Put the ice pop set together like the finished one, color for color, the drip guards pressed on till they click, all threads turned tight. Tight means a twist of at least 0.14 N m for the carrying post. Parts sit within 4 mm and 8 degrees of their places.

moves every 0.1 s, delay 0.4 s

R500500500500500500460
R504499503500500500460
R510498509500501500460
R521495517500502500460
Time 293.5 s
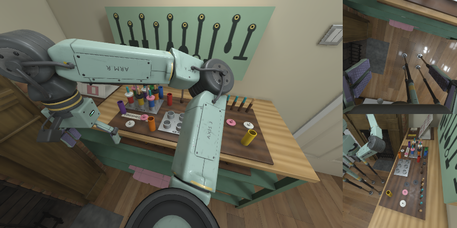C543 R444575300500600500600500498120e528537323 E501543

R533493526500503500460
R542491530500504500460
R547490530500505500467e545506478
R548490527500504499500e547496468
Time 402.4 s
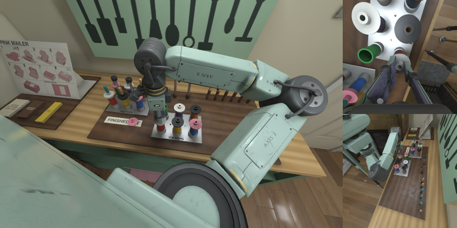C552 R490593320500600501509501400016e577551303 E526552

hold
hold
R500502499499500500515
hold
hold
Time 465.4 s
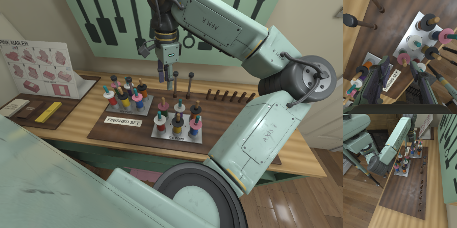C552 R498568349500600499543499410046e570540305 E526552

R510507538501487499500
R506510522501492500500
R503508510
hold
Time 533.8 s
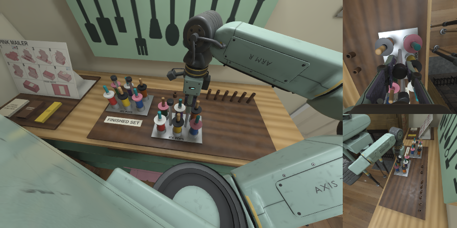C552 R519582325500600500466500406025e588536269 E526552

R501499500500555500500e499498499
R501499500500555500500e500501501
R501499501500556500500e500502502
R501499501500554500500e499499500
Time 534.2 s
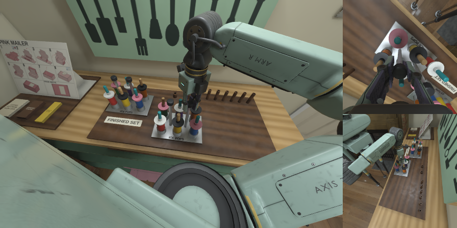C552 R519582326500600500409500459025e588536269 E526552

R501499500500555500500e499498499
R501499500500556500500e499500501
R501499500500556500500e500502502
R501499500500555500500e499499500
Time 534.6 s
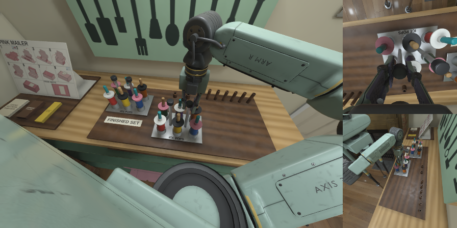C552 R519582326500600500407500536025e588536269 E526552

R501499500500555500500e498497499
R501499500500552500500e495488493
R501499500500534500500
R501499500500514500500
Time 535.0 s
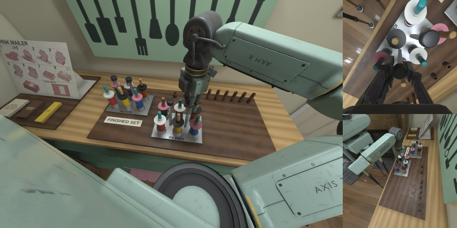C552 R519582326500600500459500591025e588536269 E526552

hold
hold
R501499500500502500513
hold
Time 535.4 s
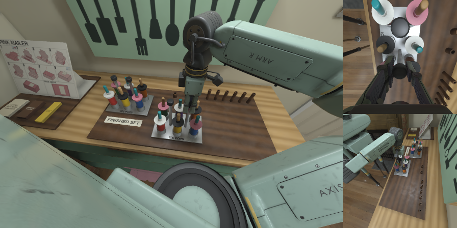C552 R519582326500600500515500599025e587533267 E526552

hold
hold
R499499500
R499493500500499500500
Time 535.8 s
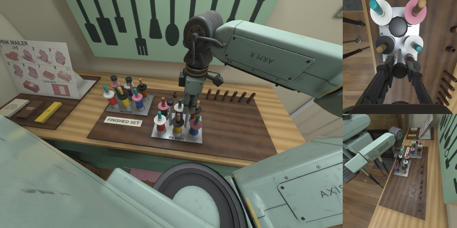C552 R520582326500600500517500598030e587532266 E526552

R501484500500498500522
R508474498
R518468494e501498488
R530471490e507505479
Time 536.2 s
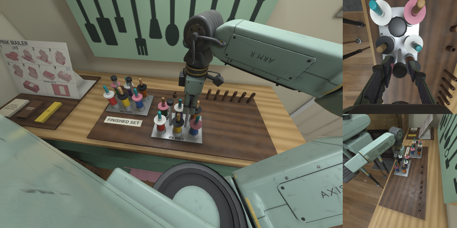C552 R519582326500600500518500598038e587532266 E526552

R541475487e510510472
R546481486500501499500e510512469
R544484486e508511472
R534489489499501499500e505508480
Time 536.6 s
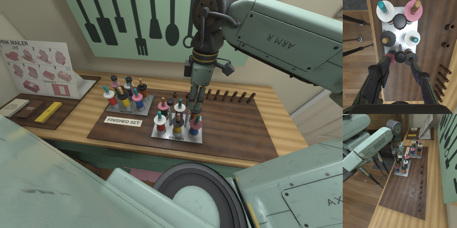C552 R525570324500600500516500599054e587530263 E526552

R523493493
R511497497
hold
hold
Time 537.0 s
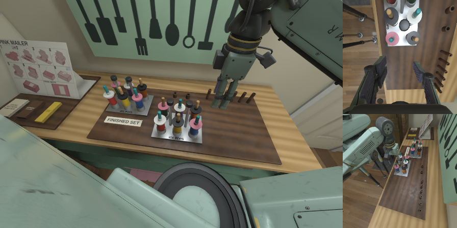C552 R543562318500600500517500599060e590535251 E526552

hold
hold
hold
hold
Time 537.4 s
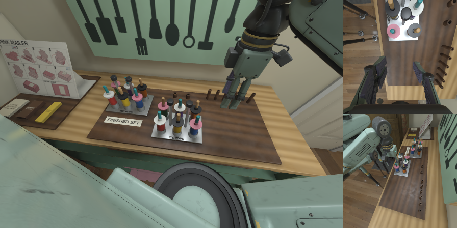C552 R547561317500600500517500598060e591536248 E526552

hold
hold
hold
hold
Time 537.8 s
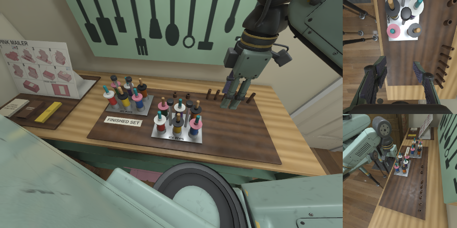C552 R547561317500600500517500598060e591536248 E526552

hold
hold
hold
hold
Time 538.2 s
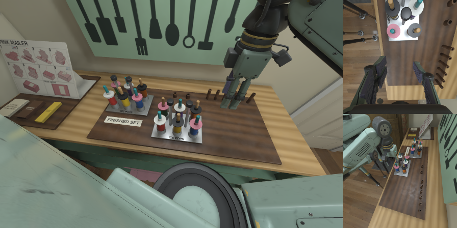C552 R547561317500600500517500598060e591536248 E526552

done
